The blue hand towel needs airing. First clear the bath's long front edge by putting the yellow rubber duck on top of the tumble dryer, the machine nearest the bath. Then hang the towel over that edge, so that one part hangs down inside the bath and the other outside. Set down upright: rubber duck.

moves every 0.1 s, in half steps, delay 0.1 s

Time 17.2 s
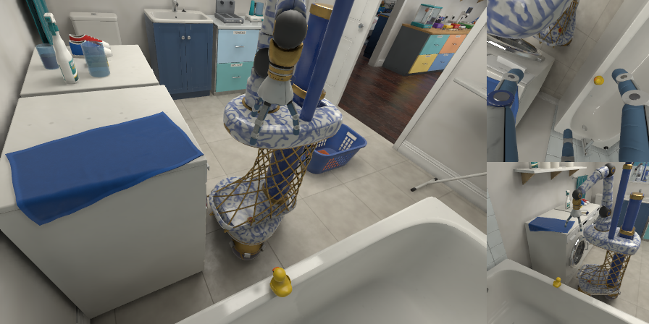C541 R532593391500600499545499411142t500418647i571541647m429541647e535491463

hold
R504510491500496500500t500506500i495497500m505497500
R511526475498490500500t500512500i490494500m510494500
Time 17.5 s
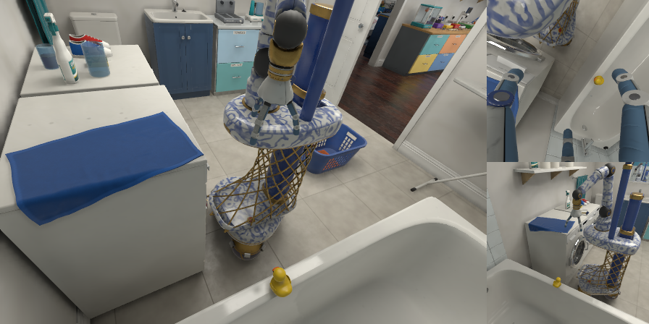C541 R532593391500600499546499411142t500418647i571541647m429541647e535491463

R518544458496484501500i490494500m510494500
R522560447494478501500t500509499i491495499m509495499
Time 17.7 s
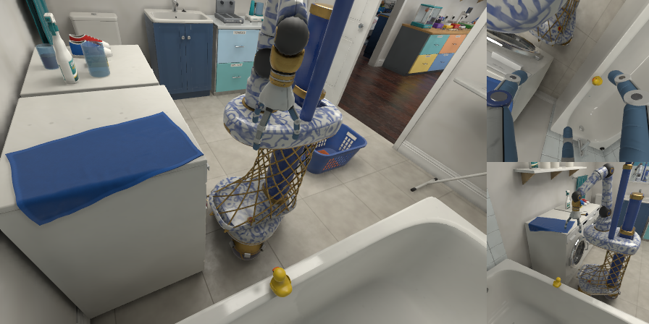C541 R533595389500600499548499412136t500424647i566538647m434538647e535492460

R528574437492472502500t500506500i491495500m509495500
R531584431492470502500t500506500i490495500m510495500
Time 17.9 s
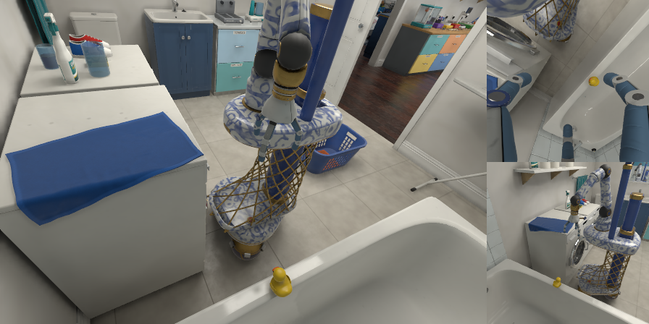C541 R536603381499600497557498418119t500432647i558534647m442534647e534493452

R533588430490468502500t500506500i490494500m510494500
R531592429490468500500t500507500i491495500m509495500
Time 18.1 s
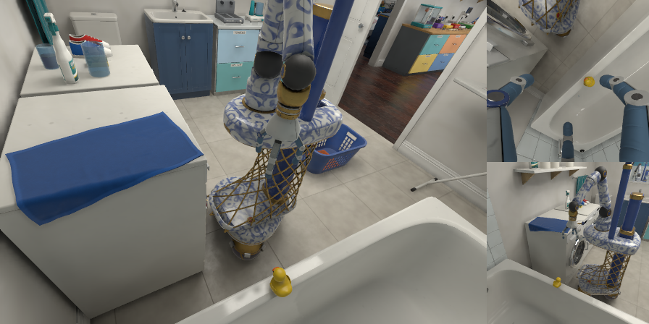C541 R540612374499600495566496425108t500435647i553531647m447531647e534497442

R529592431490468500500t500507500i496498500m504498500
R528594433490468500500t500508500i497498500m503498500
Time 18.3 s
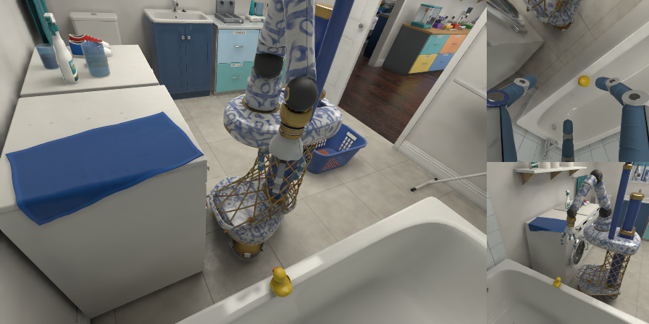C541 R543622366500600492574494433097t500439647i547528647m453528647e533502432

R528598435490468502500t500502500i499499500m501499500
R528600437490468502500t500505501i486492499m514492499
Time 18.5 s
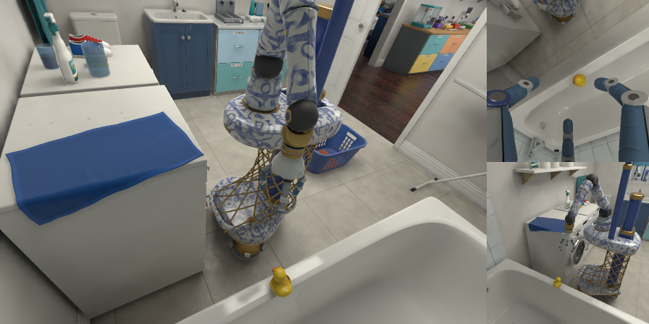C541 R546632359501599489582493443093t500444647i546527647m453527647e534508422

R527602440490468500500t500499500i499499500m501499500
R521602443490468500500t500504500
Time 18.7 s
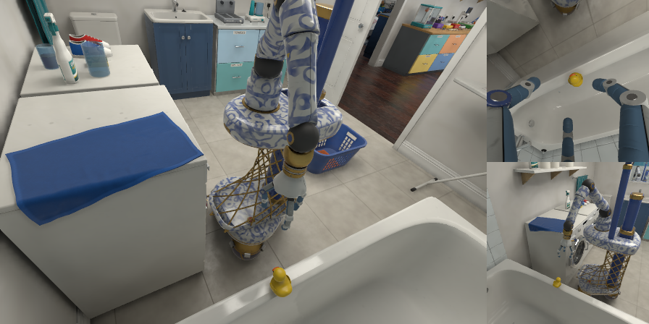C541 R549643353502599486588492453084t500445647i541524647m459524647e535516413

R520600449490470502500
R518596456490472502500
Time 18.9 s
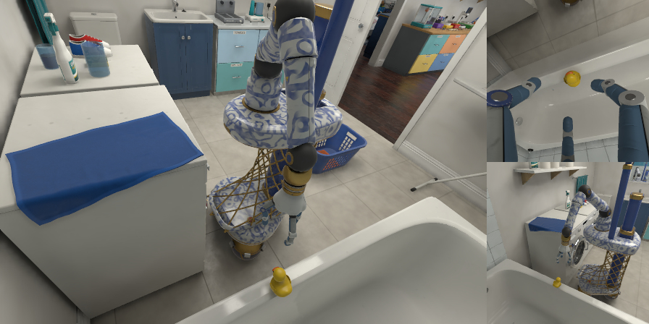C541 R551651348503599485591491461085t500445647i542524647m458524647e535525406

R515586462492474500500
R510574469492478500500
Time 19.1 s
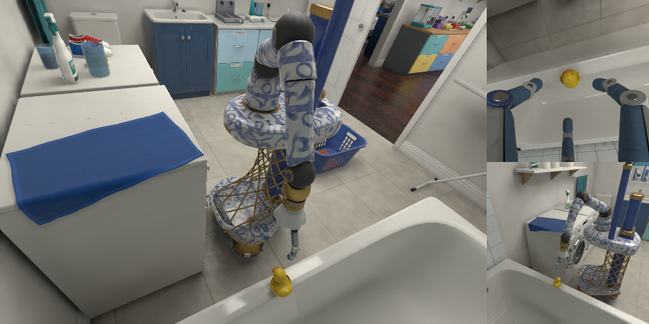C541 R553662343504598482595491471087t500448647i545526647m455526647e536534400

R507560476494482501500
R505546483494486501500
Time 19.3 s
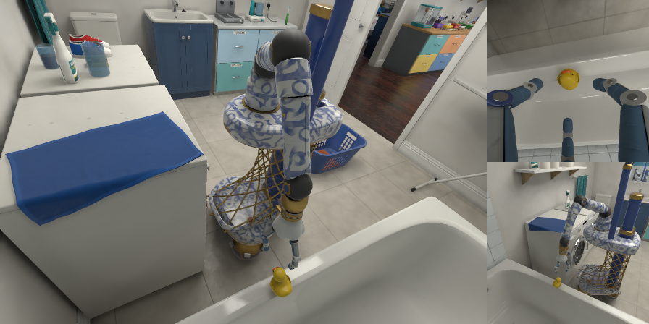C541 R554670340506598481597490479088t500448647i545526647m455526647e536542396

R502530489496492501500
R501512496
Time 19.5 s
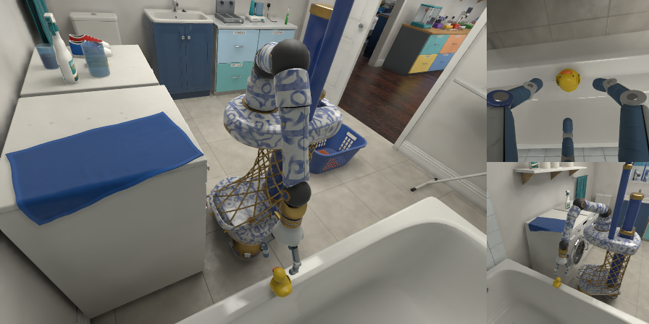C541 R555676337506598479598490485088t500448647i545526647m455526647e536547394

hold
hold
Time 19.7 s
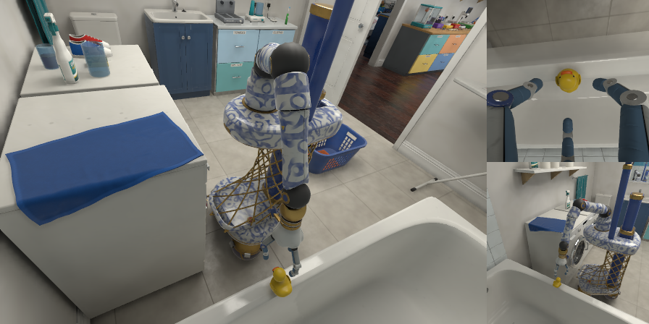C541 R555677337506598479599490486088t500448647i545526647m455526647e536549394

R500504500i499500500m501500500
R501518496t500506500i495497500m505497500
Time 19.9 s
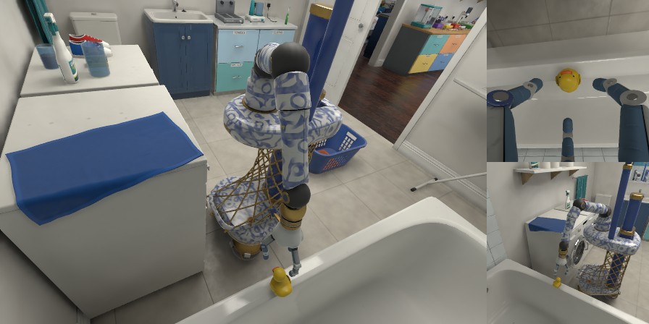C541 R555677337506597479599490486088t500448647i545526647m455526647e536548394

R502536491t500511500i490494500m510494500
R504554489t500512500i490494500m510494500
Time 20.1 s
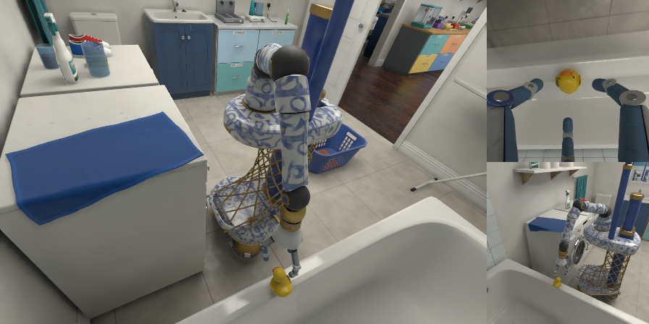C541 R556679336506598479598490486083t500451647i543525647m457525647e536550393

R506562487t500512500i490494500m510494500
R506558487t500512500i489494500m511494500
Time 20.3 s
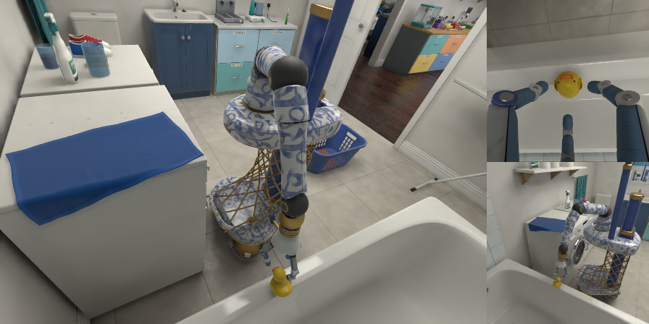C541 R556686335506598479598490486067t500459647i536521647m464521647e537555392

R504548489t500513500i489494500m511494500
R503538493t500513500i489494500m511494500
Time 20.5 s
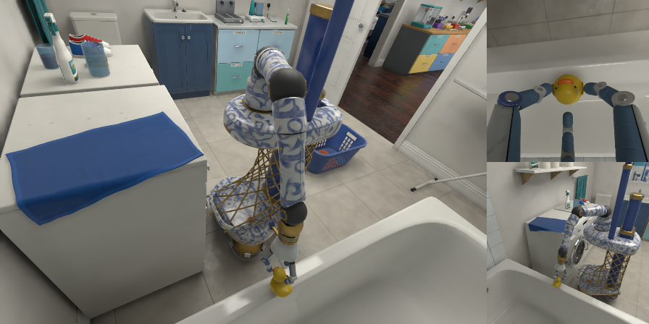C541 R557692334506598479598490486053t500466647i530517647m470517647e538562390

R501528496t500512500i489494500m511494500
R499514496t500504499i496497499m504497499
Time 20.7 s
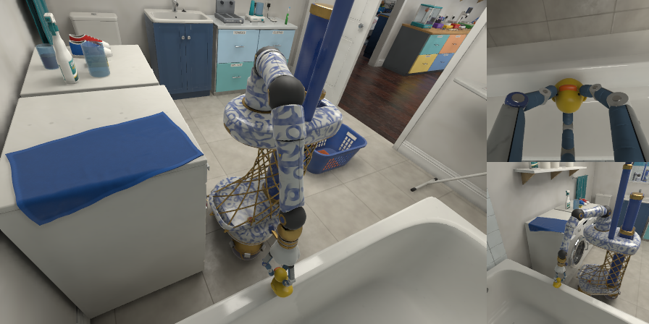C541 R557695333506598479598490486042t500472647i526515647m474515647e538567390

Rt500504497i493496496m508495496
Rt500507496i489494494m512493494
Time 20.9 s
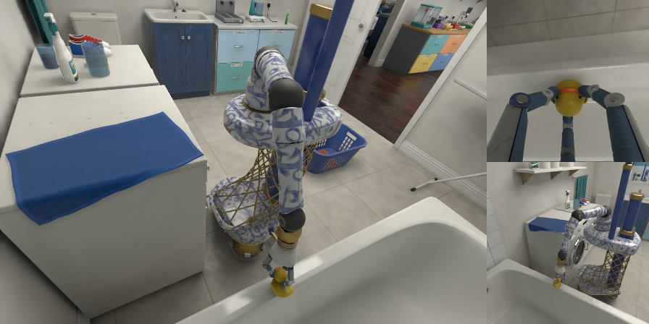C541 R557697333506598479598490486037t500475647i524513648m476514648e538568390

Ri489495495
Ri490496496m511495495
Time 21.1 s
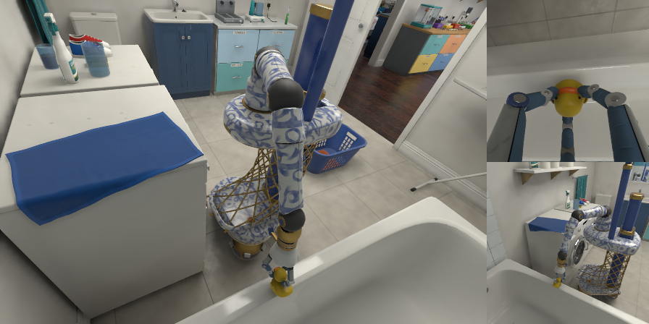C541 R557697333506597479598490486035t500475646i523512646m477513646e538569390

Rt500504498i493498498m507497497
hold
hold
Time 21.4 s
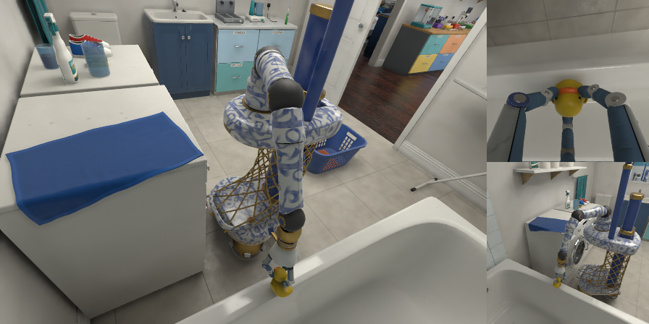C541 R557697333506597479598490486035t500476646i523512646m477513646e538569390

Rt500504499
hold
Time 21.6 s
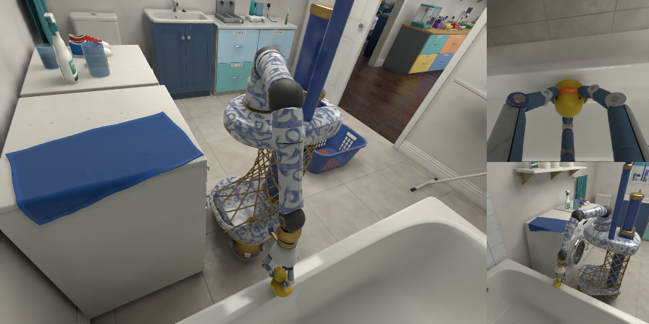C541 R557697333506597479598490486036t500476646i523513646m476513646e538569390

hold
R500476500
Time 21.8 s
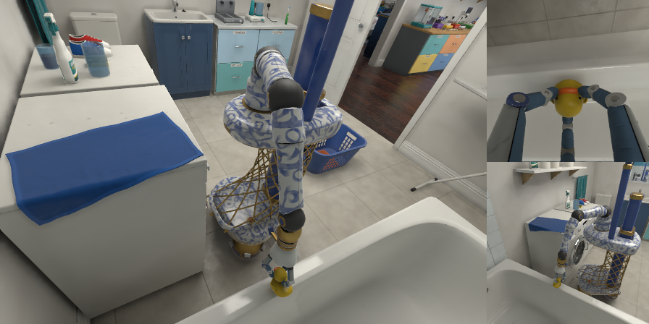C541 R557697333506597479598490486036t500475646i523513646m476513646e538569390

R498448502
R493420505m509496497
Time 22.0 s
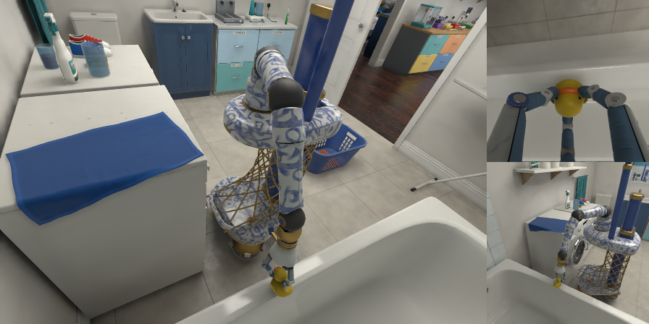C541 R557695333506597479598490486036t500475646i523513646m476513646e538567390

R485402509
R475388517
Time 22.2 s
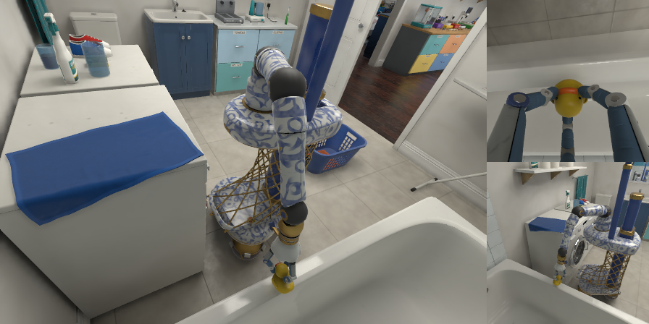C541 R556690333506597478598490486036t500475646i523513646m476513646e537559391

R462382526t500505498i491497497m510496496e467392539
R448384535500508500500t500506498i490496496m511495496
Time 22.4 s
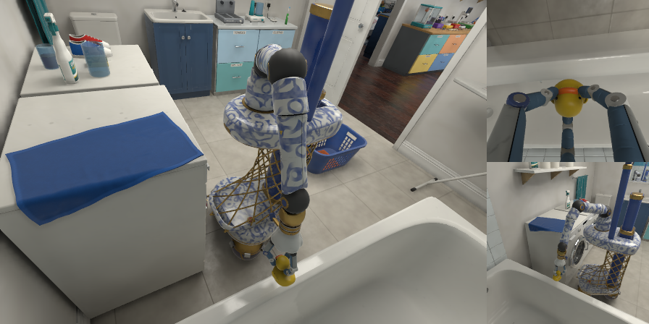C541 R555679334506597478598490486036t500475646i523513646m476513646e534549394

R439390541502516500500
R432396546502520500500
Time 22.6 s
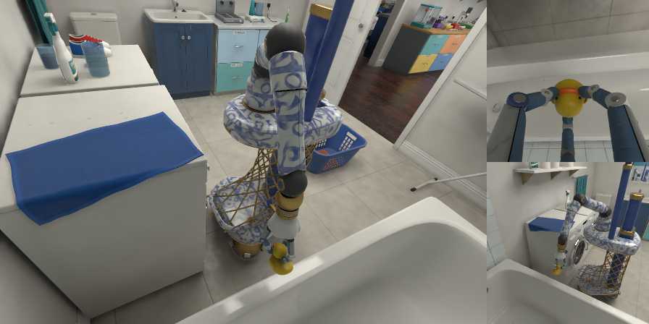C541 R548663338506597477598490484035t500476646i523513646m477513646e531537399

R426400549502522500500i490496496m512495496
R424402550502522500500
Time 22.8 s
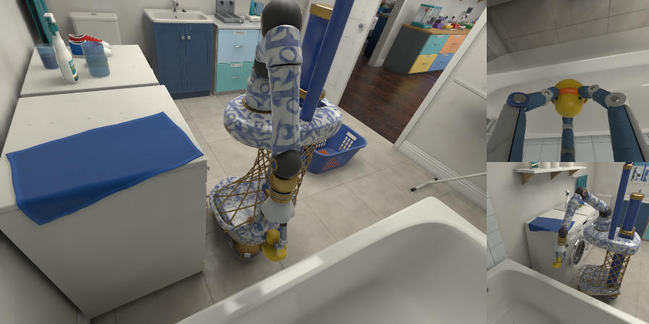C541 R541652343504597477597490477035t500476646i522513646m477513646e527527405

R424404550502522500500
R423406554502522500500
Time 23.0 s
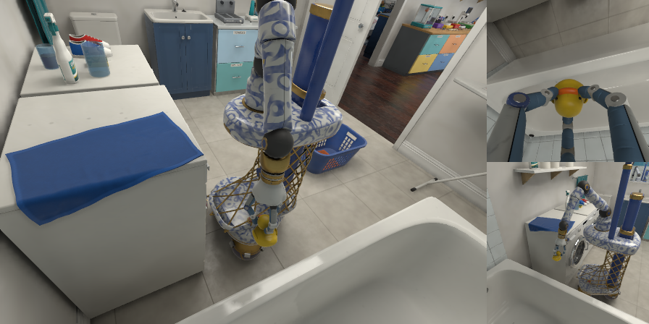C541 R535644347503597477595490471035t500476646i522513646m477513646e523518413

R421408556502522500500
R420414559502522500500
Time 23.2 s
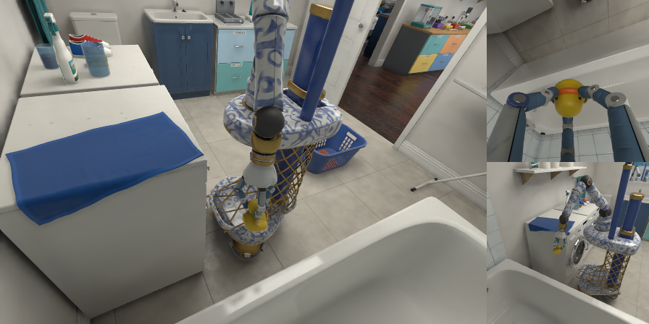C541 R525632353501597477592490461035t500476646i523513646m477513646e520510422

R419418565502522500500
R416426572502522500500
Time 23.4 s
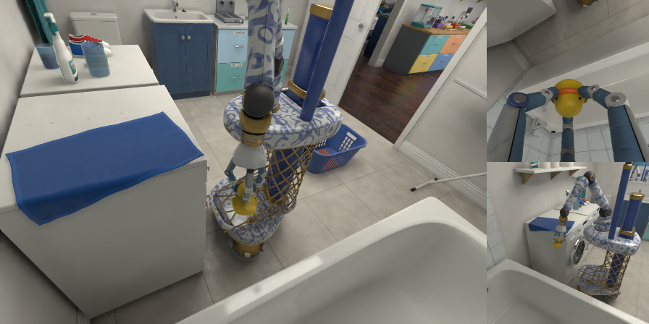C541 R516622360499597477588490454035t500476646i523513646m477513646e518504432

R415432576500522500500
R414440582500522500500
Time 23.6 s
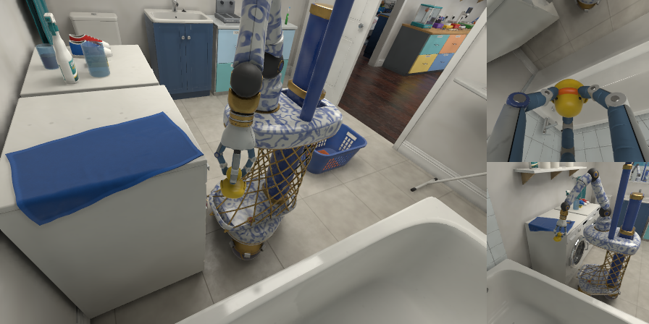C541 R510616365498597477585490449035t500476646i523513646m477513646e517499442

R415448586502522500500
R414458591502522500500
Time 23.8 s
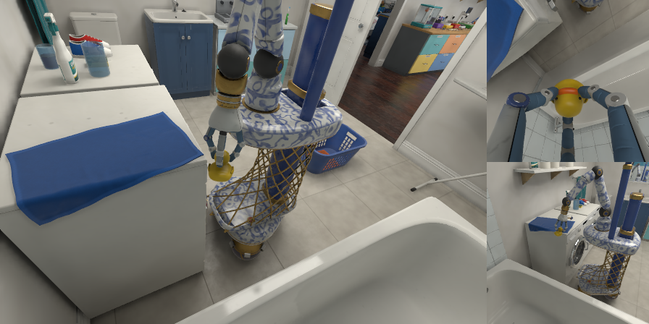C541 R501609373496597477581490442035t500476646i523513646m477513646e519496451

R413464595502522500500
R416472598502522500500
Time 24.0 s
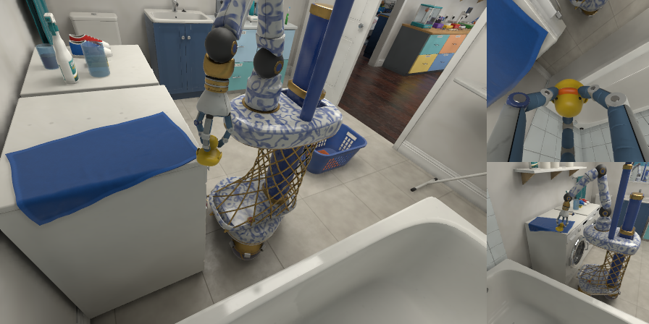C541 R492604382494597478576490436035t500476646i523513646m477513646e521494458

R416480600502522500500i489497496m512495495
R418488602500522500500
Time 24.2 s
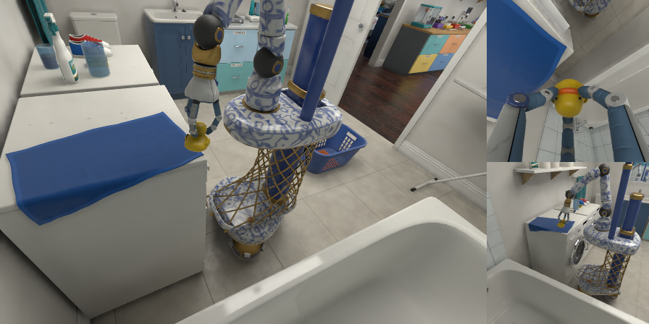C541 R480600395492597478569490429035t500476646i523513646m477513646e524492463

R417494604500522500500
R421500605502522500500
